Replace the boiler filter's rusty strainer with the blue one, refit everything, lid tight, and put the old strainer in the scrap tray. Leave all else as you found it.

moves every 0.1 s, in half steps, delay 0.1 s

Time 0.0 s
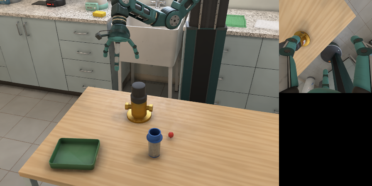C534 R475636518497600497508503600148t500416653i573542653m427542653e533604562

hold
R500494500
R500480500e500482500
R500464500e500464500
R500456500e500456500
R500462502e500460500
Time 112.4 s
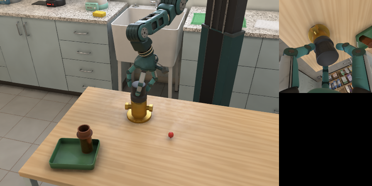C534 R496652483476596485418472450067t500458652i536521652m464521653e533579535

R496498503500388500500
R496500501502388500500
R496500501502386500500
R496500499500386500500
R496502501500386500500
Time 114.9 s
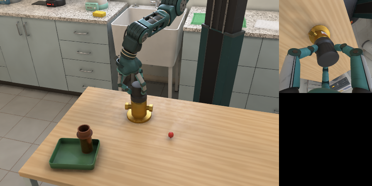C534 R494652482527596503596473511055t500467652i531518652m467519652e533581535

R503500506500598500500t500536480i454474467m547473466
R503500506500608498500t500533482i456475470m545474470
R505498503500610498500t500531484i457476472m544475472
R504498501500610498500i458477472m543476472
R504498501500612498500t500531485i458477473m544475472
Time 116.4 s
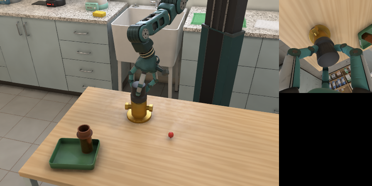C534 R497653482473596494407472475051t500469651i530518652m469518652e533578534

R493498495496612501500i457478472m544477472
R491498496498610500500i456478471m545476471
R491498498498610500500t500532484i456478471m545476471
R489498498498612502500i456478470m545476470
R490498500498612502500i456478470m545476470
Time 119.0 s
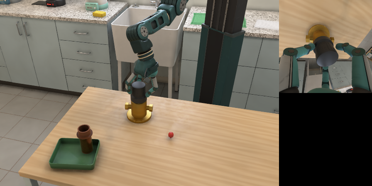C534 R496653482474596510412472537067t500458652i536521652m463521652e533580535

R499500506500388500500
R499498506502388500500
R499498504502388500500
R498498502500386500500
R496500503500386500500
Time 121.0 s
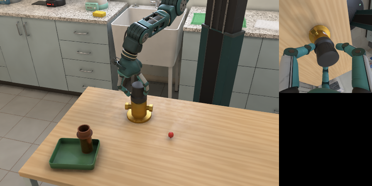C534 R494653482526596508592473530067t500458653i536521652m463521652e534581535

hold
hold
hold
R500500500500502500500t500506500i495497500m505497500
R500500500500504500500t500511500i491495500m509495500
R500500500500506500500t500506499i493496499m507496499
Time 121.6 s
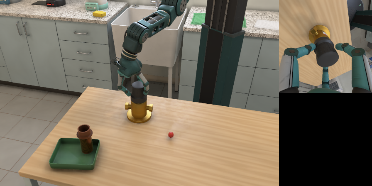C534 R495653482526596508592473529062t500461653i534520652m465520652e534581535

R500500500500508500500t500518494i477486491m523487491
R500500500500514500500t500532484i460477474m540477475
R498500500500524500500t500541476i451472461m549472462
R498498502500538500500t500539478i452472462
R501496504500554500500
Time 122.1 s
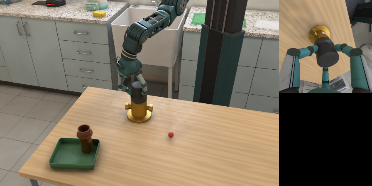C534 R494653482527596504595473515051t500468651i530517652m469518651e534581535

R501496504500578498500
R501496506500600498500
R503496506500612498500
R503498504500614500500
R505498503500612498500
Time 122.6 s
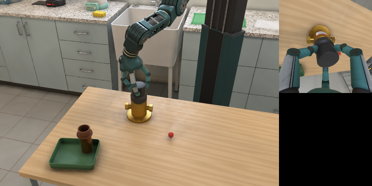C534 R495653483521596482575472440051t500468651i530517652m469518651e534581535

R504496501500612498500
R504496499500614498500
R504496499498614498500
R504498497498614498500
R501498496498614498500
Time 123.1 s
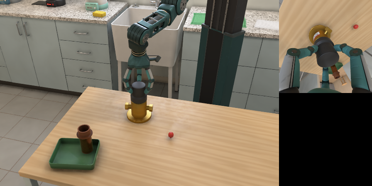C534 R496653483498596473497473404051t500468651i530517652m469518651e533579535

R501500496498612500500
R499502496498614500500
R499502494498614500500
R497504494498614500500t500537480i452473463
R495504495496614501500
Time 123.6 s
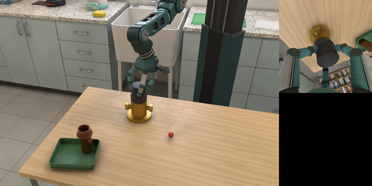C534 R496654482475596488416472454051t500468651i530517652m469518651e533577534

R495506495496614501500
R493508495498616500500i452473462m548473463
R493508497498610500500i452473462m548473463
R494510499498590502500i452473462m548474463
R494510499500570502500i452474462m548474463
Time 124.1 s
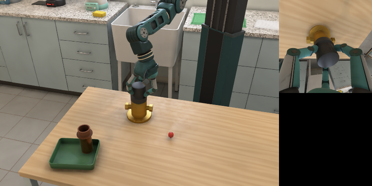C534 R496654481478596516422473556051t500468651i530517651m469518651e532578534

R494510501500562502500i452474462m549474463
R494510501500560502500i452474462m549474463
R494510501500556502500i452474462m549474463
R494512503500548502500i451474462m549474463
R494510503500532502500i451474463m549474463
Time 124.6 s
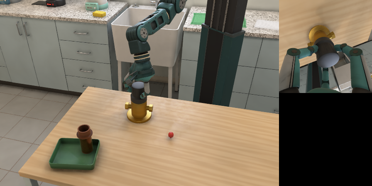C534 R496654481488596524456473585051t500468651i530517651m469518651e532578534

Ri452474463m549474463
Ri452474463m549474463
Ri451474463m549474463
Rt500529487i460479476m540479476
R496506503t500510497i484492495m516492495
R496504503t500499500i500500501m500500501
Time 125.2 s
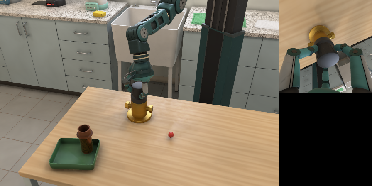C534 R496654481491596525465473590052t500468651i530517651m469518651e532578534

R496502503t500499500i501500500m499500500
R496498503t500499500i501501500m499501500
R496482503t500499500i501501500
R496460503t500495500i504503500m496502500
R498438502498502500500t500493500i506503500m494503500
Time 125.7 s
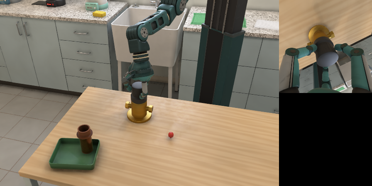C534 R496652481491596526467473591058t500464651i532519652m467519652e533580535

R503428506496502501500t500492501m494504500
R509442515486500503500t500495501m497502500
R515462524476498504500t500498501
R520474533471496508500m501500500
R523478536467496508500
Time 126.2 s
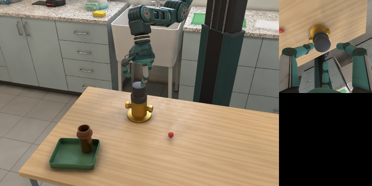C534 R497637484489598516468482593072t500455652i538522652m461523652e537592543

R524480538465498509500
R524482538463498507500
R523484534465496507500
R520484531467496508500
R517486525474498505500
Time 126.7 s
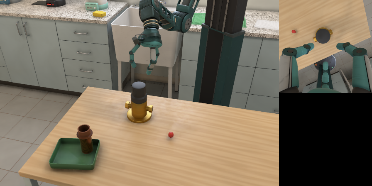C534 R503632493481597483466510594072t500455652i538522652m461522652e546610562

R512492518482498503500
R505496507490500502500
hold
hold
hold
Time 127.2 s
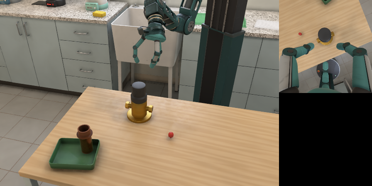C534 R505629496478592469465522591072t500455652i538522652m461522652e551615570

hold
R500500502
hold
hold
hold
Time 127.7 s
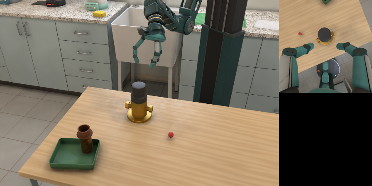C534 R505629496478592469465522591072t500455652i538522652m461522652e551615570

hold
hold
hold
hold
hold
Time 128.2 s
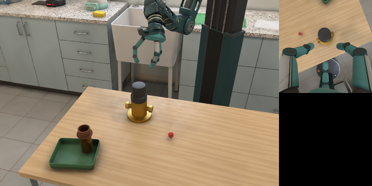C534 R505629496478592469465522591072t500455652i538522652m461522652e551615570

hold
hold
hold
hold
hold
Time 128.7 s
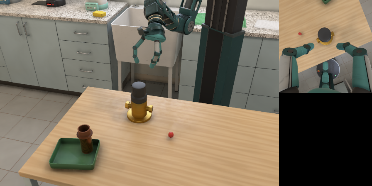C534 R505629496478592469465522591072t500455652i538522652m461522652e551615570

done
